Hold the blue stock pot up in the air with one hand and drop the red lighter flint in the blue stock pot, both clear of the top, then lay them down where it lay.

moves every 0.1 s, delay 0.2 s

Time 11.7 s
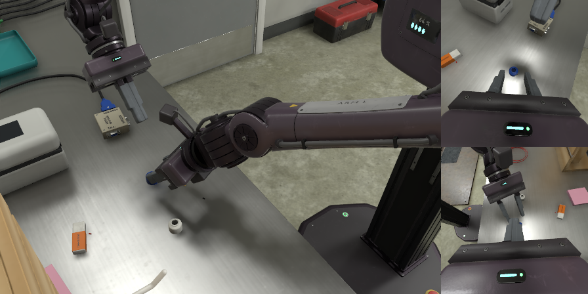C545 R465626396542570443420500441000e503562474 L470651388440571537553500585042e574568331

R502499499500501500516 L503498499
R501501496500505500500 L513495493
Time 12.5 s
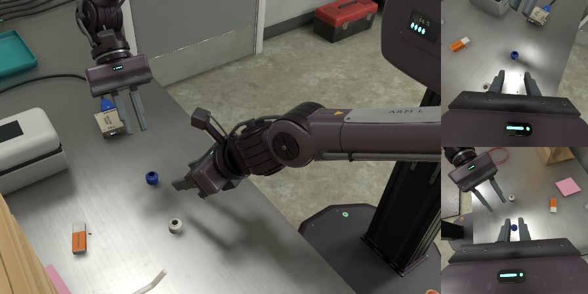C545 R462629391528571436408502462016e504568481 L486645378440571537553500585042e584562319

R494506486501519500500 L537488478e532490480
R494506486501519499500 L528490484
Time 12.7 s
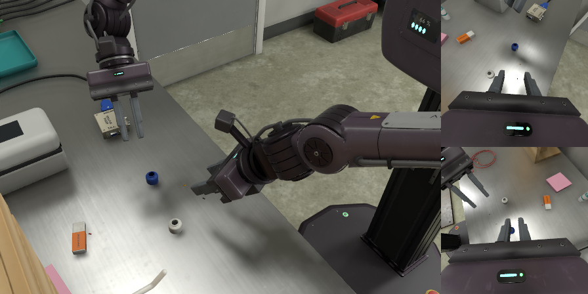C545 R461631388519572433403502475016e505571485 L495642373440571537553500585042e592558312

R494506487501519499500 L519493489
R494507487501519500500 L510497495
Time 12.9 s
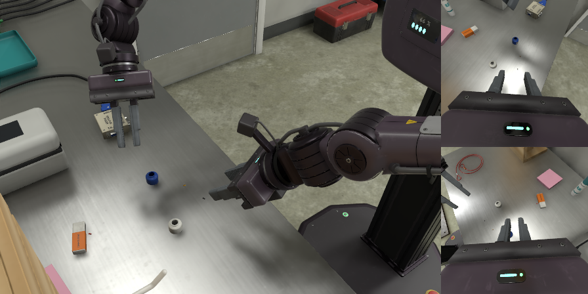C545 R459632385509572432401503490016e506573487 L502639368440571537553500585042e600555307

R494507487501519500500
R495506487501519500500
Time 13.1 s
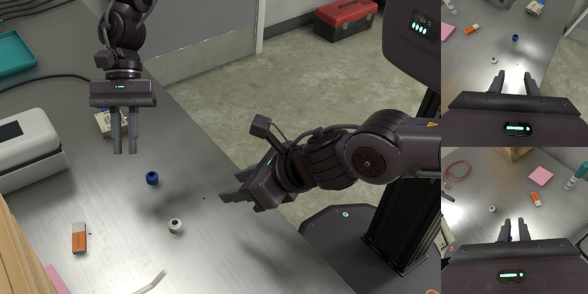C545 R457634382499573432400504505016e506575487 L506638366440571537553500585042e604554305

R495506488501519500500
R495507488502518500500
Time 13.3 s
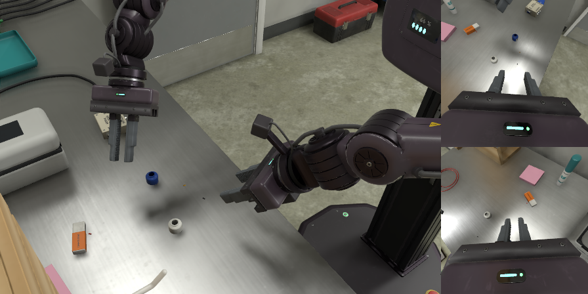C545 R456636379490573433402504519016e506577487 L506638366440571537553500585042e605554304

R495506488502518500500
R495506488501519500500e496502483
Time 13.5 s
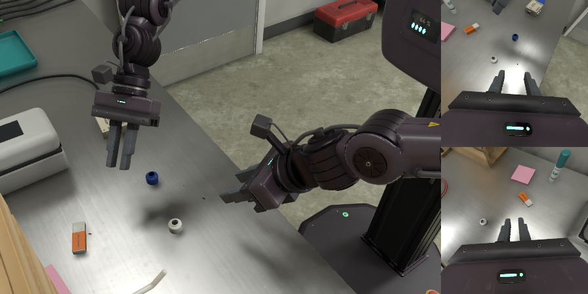C545 R454638376480574436406504534016e506578486 L506638366440571537553500585042e605554304

R495506488501519500500
R495506488502519500500
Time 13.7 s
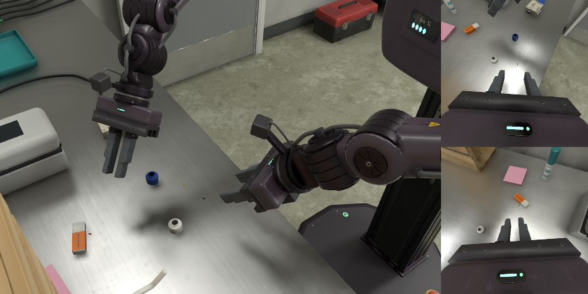C545 R453639373472575440412504547016e505580483 L506638366440571537553500585042e605554304

R495506489502518500500
R495506490501518500500
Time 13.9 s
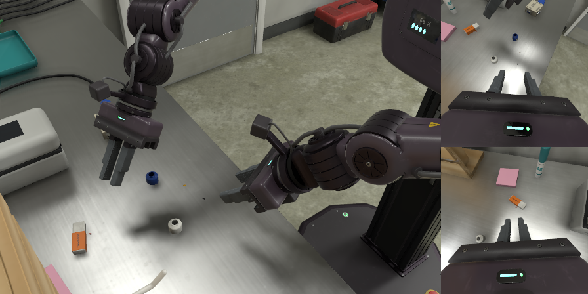C545 R451641371464576446419504559016e504580479 L506638366440571537553500585042e605554304

R496506490501519500500
R496507490502519500500
